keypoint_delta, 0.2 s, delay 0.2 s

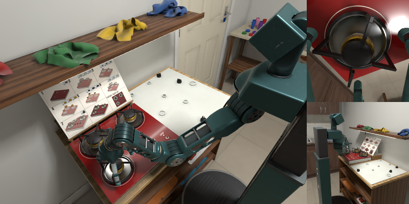R -200 714 399, -2 100 1, 96 2 -28, 146, tips 0 -82 153, 70 41 153, -70 40 153. Base. Camera 834, -4 67 74, 100 6 0

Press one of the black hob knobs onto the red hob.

R500463500506499499497499502t500500500i500500500m501500500 B500500500
